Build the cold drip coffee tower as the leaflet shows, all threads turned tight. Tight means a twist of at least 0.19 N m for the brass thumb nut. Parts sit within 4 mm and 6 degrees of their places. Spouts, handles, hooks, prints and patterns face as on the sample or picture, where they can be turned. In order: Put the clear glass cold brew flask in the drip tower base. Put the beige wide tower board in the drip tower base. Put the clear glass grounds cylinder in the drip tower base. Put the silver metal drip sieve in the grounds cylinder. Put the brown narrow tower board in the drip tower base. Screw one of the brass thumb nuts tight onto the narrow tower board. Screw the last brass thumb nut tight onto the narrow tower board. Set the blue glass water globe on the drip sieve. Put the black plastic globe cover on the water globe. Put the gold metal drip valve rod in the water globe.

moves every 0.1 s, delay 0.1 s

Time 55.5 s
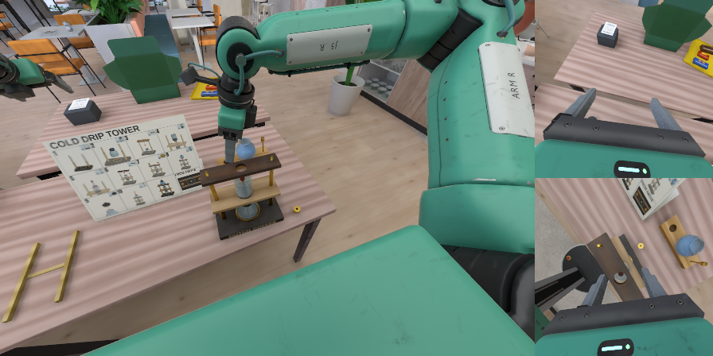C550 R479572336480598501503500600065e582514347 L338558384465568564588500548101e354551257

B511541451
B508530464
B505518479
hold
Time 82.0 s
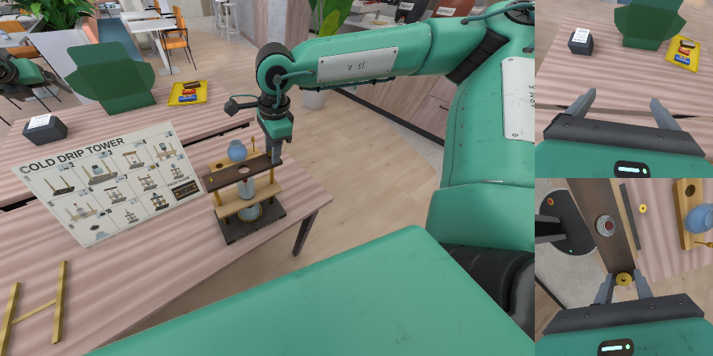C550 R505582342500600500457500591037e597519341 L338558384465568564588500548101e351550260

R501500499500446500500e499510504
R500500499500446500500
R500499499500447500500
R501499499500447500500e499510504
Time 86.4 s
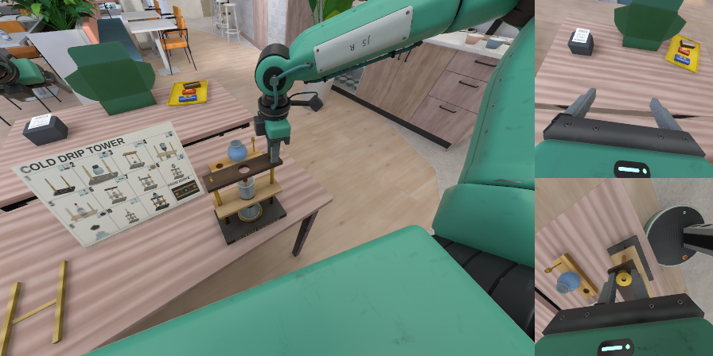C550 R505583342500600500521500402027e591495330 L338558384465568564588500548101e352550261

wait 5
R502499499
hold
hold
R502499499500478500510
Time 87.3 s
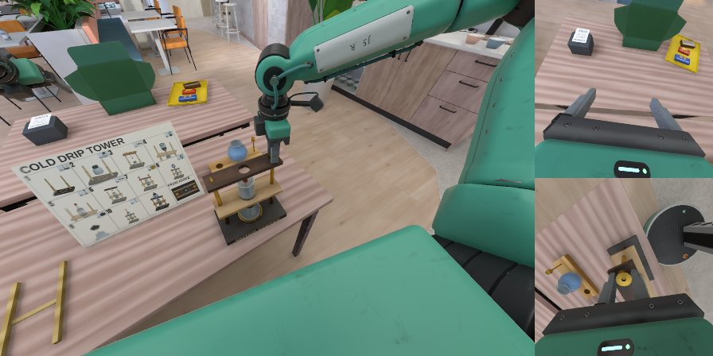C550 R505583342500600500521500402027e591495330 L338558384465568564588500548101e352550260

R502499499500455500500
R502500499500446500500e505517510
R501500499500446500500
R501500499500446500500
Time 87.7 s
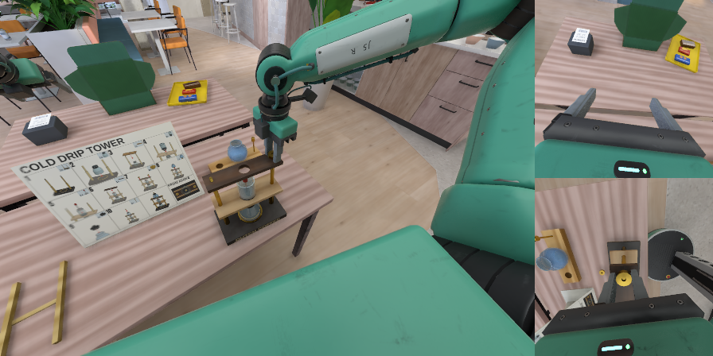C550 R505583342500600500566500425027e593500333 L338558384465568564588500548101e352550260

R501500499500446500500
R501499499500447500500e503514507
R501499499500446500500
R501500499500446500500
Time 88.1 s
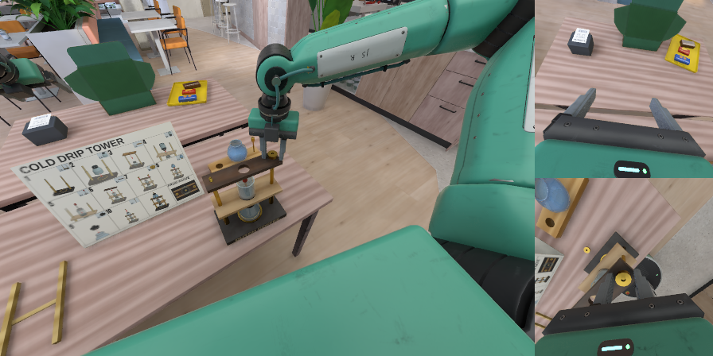C550 R505583342500600500600500495037e595506336 L338558384465568564588500548101e351550260

R501500499500446500500e501514507
R501499499500446500500
R500499499500446500500
R500500499500446500500e500512506
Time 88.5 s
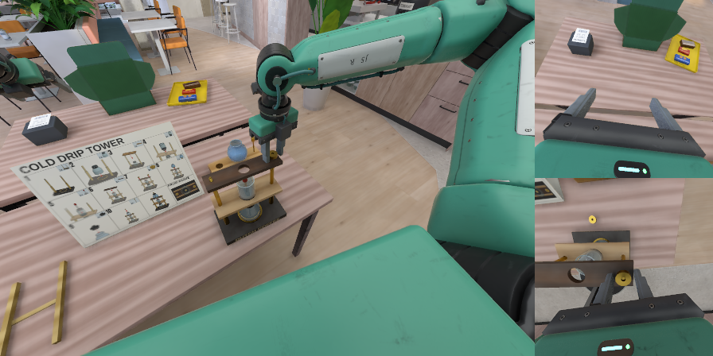C550 R505583342500600500574500568037e596512339 L338558384465568564588500548101e351550260

R501500499500446500500
R501499499500446500500
R501499499499446500500e500511505
R501499499500446500500
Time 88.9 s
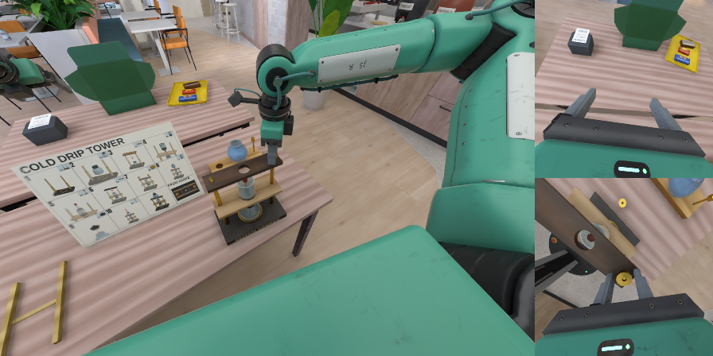C550 R505583342500600500503500600037e597517341 L338558384465568564588500548101e351550260

R501499499500446500500
R501500499500447500500e499511504
R500500499500447500500
R500500499500446500500e498510504
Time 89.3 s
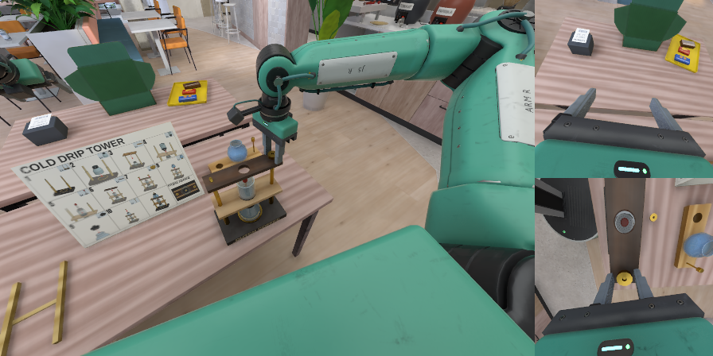C550 R505583342500600500431500572037e597522342 L338558384465568564588500548101e351551260

R501499499500446500500
R501499499500446500500e499509503
R501499499500446500500
R501499499500446500500
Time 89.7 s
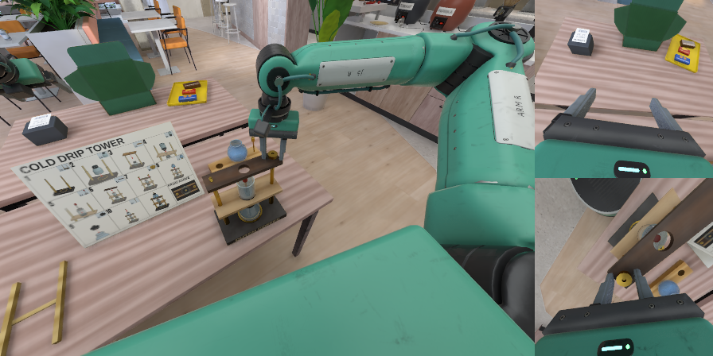C550 R505583342500600500400500501037e598526343 L338558384465568564588500548101e351550260

R501500499500446500500e498509503
R501500499500446500500
R501499499500450500495
R501499499500470500500
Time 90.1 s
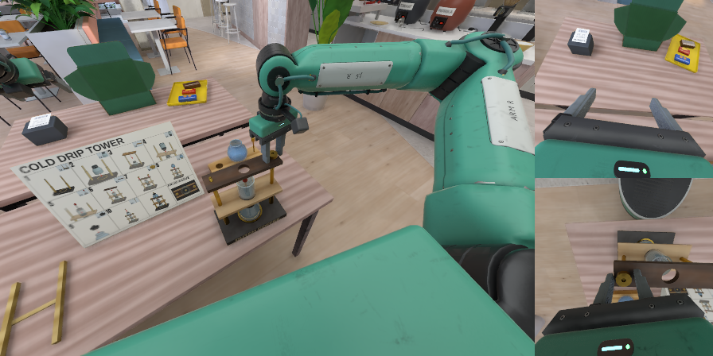C550 R505583342500600500430500429037e598529345 L338558384465568564588500548101e351550260

R500500499500491500495
R500499499500501500500
R500499499500506500495e498496500
R500499499500522500500
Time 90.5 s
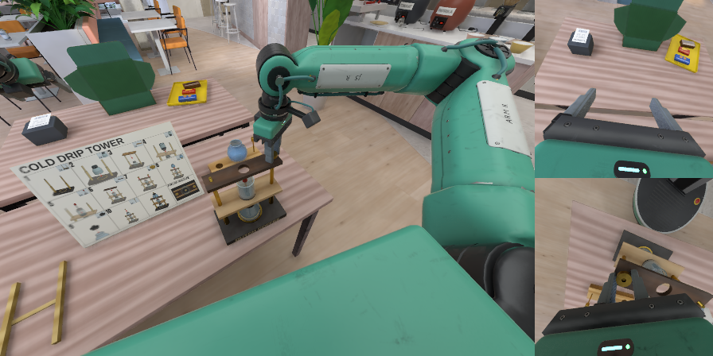C550 R505583342500600500450500413027e597531345 L338558384465568564588500548101e351550260

R500499499501539500495
R500499499500549500500e499491498
R501499499500552500500
R501499499500554500500
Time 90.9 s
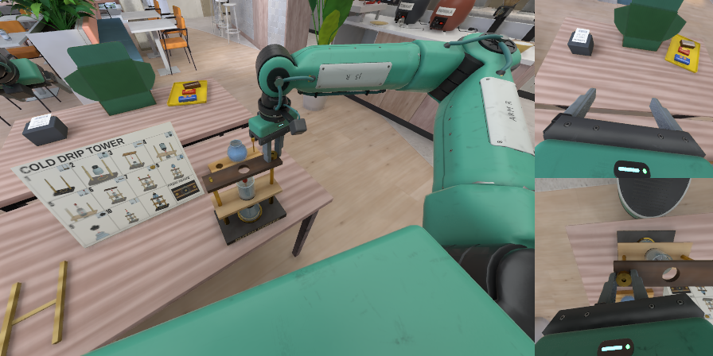C550 R505583342500600500415500447026e597528344 L338558384465568564588500548101e351551260

R501499499500553500500e499492498
R501499499500554500500
R501499499500554500500
R501499499500554500500e498489497
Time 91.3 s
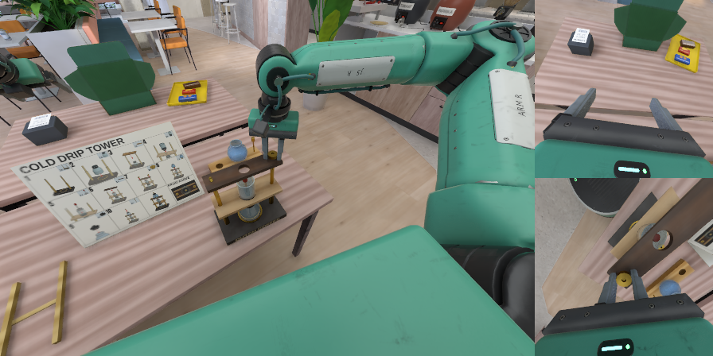C550 R505583342500600500403500523026e598525343 L338558384465568564588500548101e351550260

R501499499500554500500
R502499499500554500500
R502499499500554500500e498491497
R501499499500554500500
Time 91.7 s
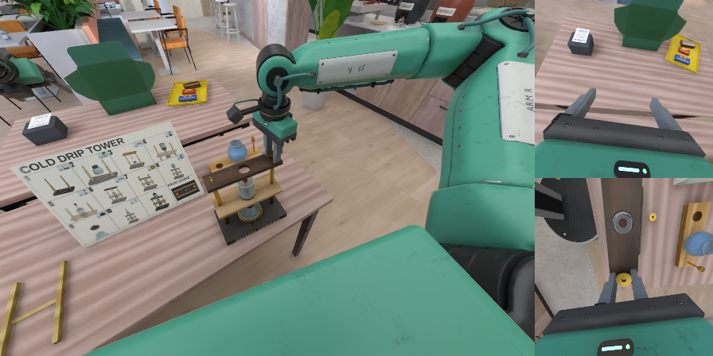C550 R505583342500600500448500586026e598521342 L338558384465568564588500548101e352550260

R501499498500553500505
R501499498500553500500e496489497
R501499498500554499500
R501499498500554499500
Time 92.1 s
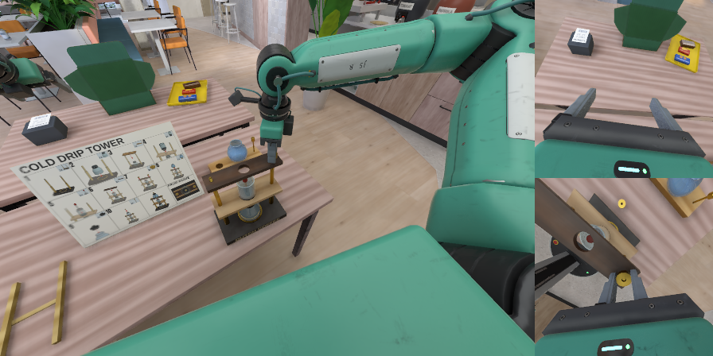C550 R505583342500600500525500597025e597516340 L338558384465568564588500548101e351550260

R502499498500553500500e496488495
R502499499500554500500
R502499499500554500500
R501499499500554500500e495487496
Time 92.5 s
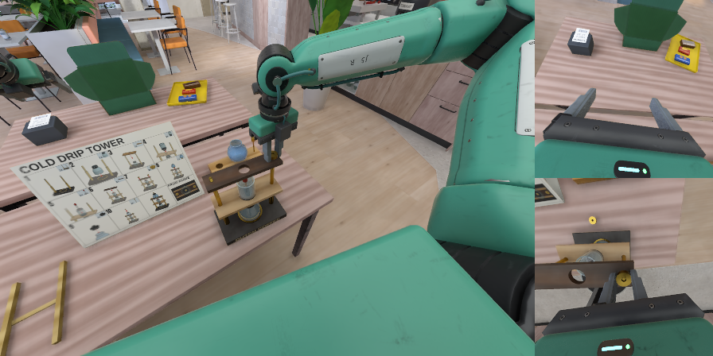C550 R505583342500600500587501550025e596511338 L338558384465568564588500548101e352550260

R501499499500553500500
R501499499500554500500
R502499499500554500500e494485493
R502499499500554500500
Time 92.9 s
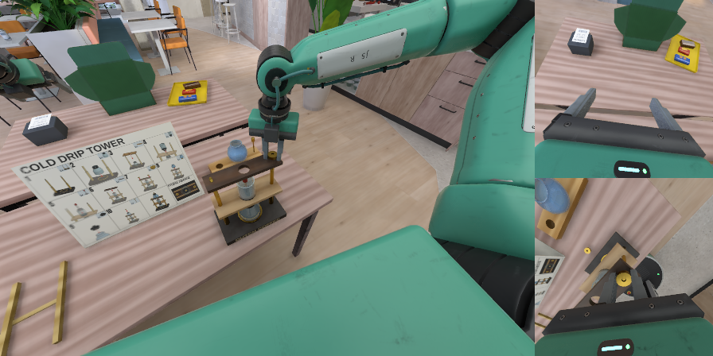C550 R505584342500600500596500473025e595506336 L338558384465568564588500548101e351551260

R502499499500553500500
R502499499500553500500
R502499499500550500500e491484492
R502499499500532500500
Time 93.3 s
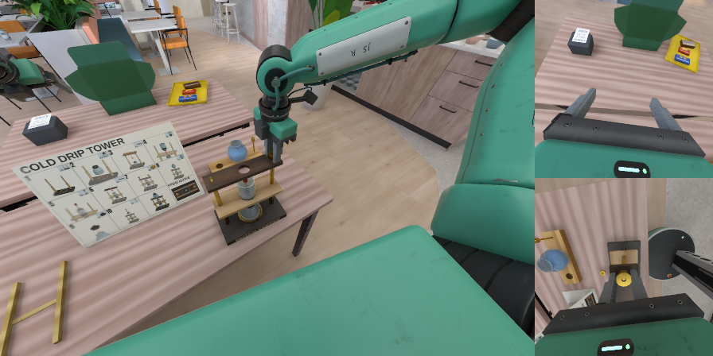C550 R505583342499600500548500412025e593499332 L338558384465568564588500548101e352551260

hold
hold
R502499499500500499500
hold
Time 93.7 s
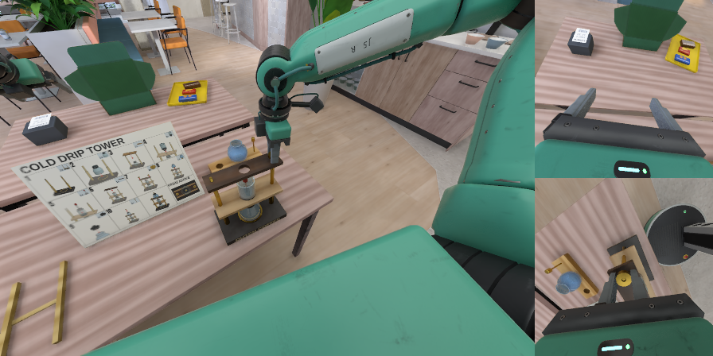C550 R505583342500600500522500402025e592496330 L338558384465568564588500548101e352551260

hold
R502499499500478500512
R501499499500455500500
R501500499500446500500
R501500499500446500500e503516509
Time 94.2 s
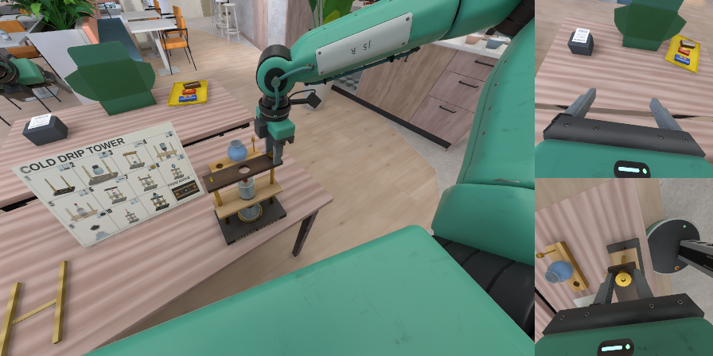C550 R505583342500600500551500414037e593499332 L338558384465568564588500548101e351551260

R501499499500447500500
R501499499500446500500
R501499499500446500500
R501500499500446500500e501513507
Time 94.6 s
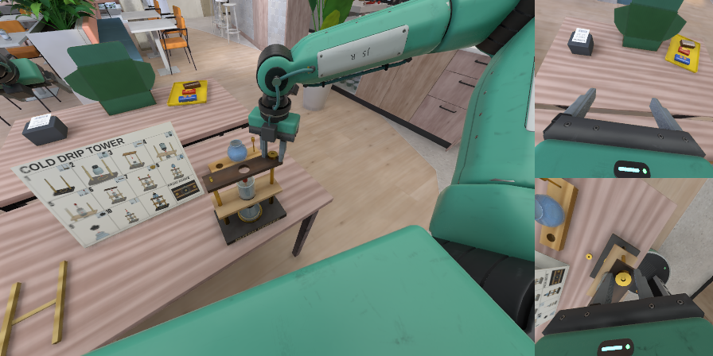C550 R505583342500600499597500476037e595506336 L338558384465568564588500548101e352550260

R501500499500446500500
R500499499500446500500
R500499499500446500500e501513506
R501500499500447500500
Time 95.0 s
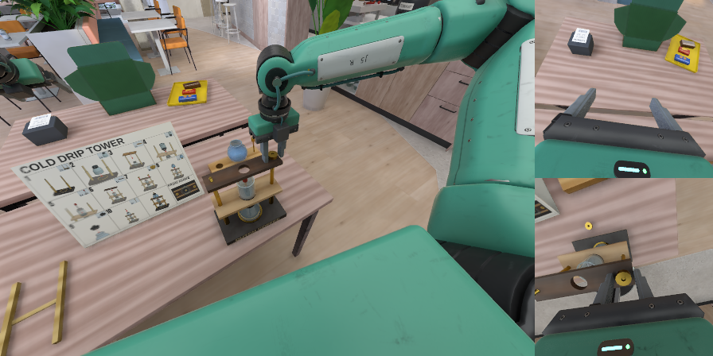C550 R505583342500600500585500553037e596512339 L338558384465568564588500548101e351550260

R501500499500446500500e501511505
R501499499500446500500
R501499499500446500500
R501500499500450500495e501512505
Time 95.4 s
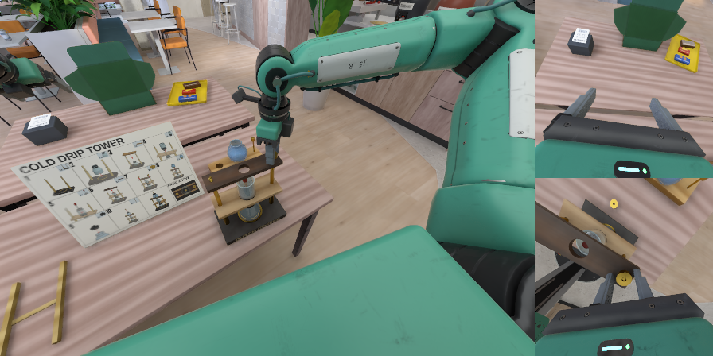C550 R505583342501600500522500598037e597516340 L338558384465568564588500548101e351550260

R501499499500470500500
R500499499500491500495
R500499499500501500500
R501499499500503500495
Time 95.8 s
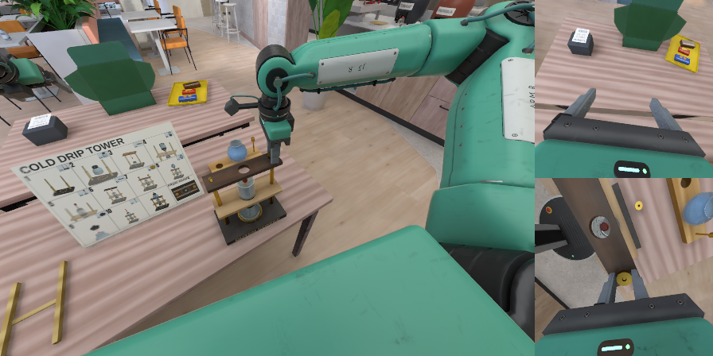C550 R505583342500600500476500597027e597519341 L338558384465568564588500548101e351550260

R501499499500503501500
R501499498500506500500
R501499498500521500500
R501499498500538500495e498493498
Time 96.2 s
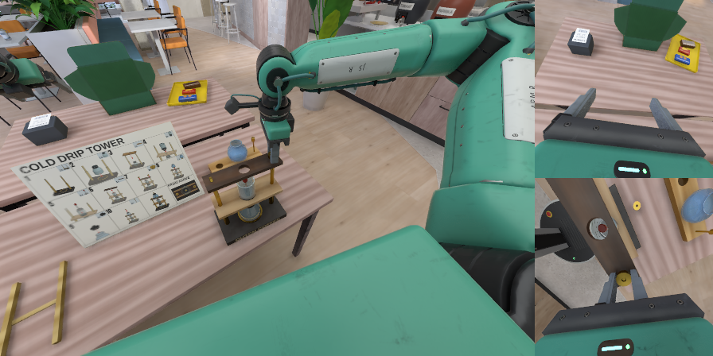C550 R505583342500600500481500598025e597519341 L338558384465568564588500548101e351550260

R501499498500548500500
R501499498500553500500e498488496
R501499498500555500500
R501499498500556500500e497488496
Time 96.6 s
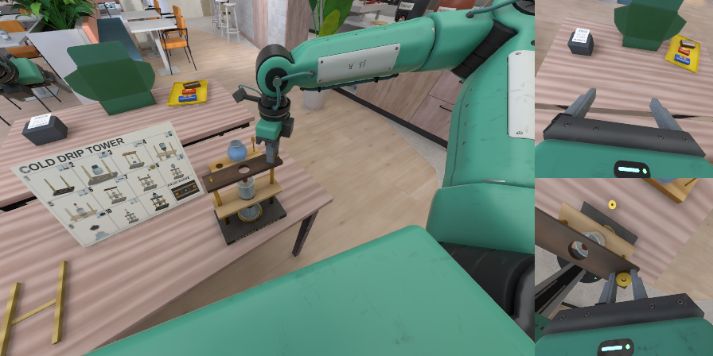C550 R505583342500600500544500590025e597515340 L338558384465568564588500548101e351550260

R501499499500555501500
R501499499500556501500e497486494
R501499499500555500500
R501499499500553500500
